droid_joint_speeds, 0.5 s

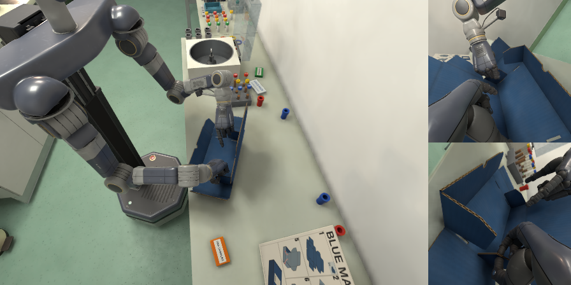R joints 18 22 -21 89 42 -80 -87, 532 -111 41, 44 -3 -90, 7 100 0, 0, tips 17 36 105, 20 50 106, 7 45 63, -10 43 56, -22 42 51. L joints 9 32 -19 92 43 -95 -62, 499 65 108, 20 0 -98, -13 99 -2, 71, tips 15 12 123, 16 -105 124, 6 -44 74, -10 -40 66, -21 -39 60. Torso joints 579. Base. Camera 604 -476 838, -15 55 -82, 97 26 0

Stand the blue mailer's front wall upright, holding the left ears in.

[0.00, 0.00, 0.00, 0.00, 0.00, 0.00, 0.00, 1.00, 0.000, 0.000, 0.000, 0.000, 0.000, 0.000, 0.000, 0.000, 0.000, 0.000, 0.000, 0.000, 0.000, 0.000, 0.000, 0.07, -0.27, 0.11, 0.30, -0.18, 0.13, 0.42, 0.26, 0.000, 0.000, 0.000, 0.000, 0.000, 0.000, 0.000, 0.000, 0.000, 0.000, 0.000, 0.000, 0.000, 0.000, 0.000, 0.000, 0.000, 0.000, 0.000]
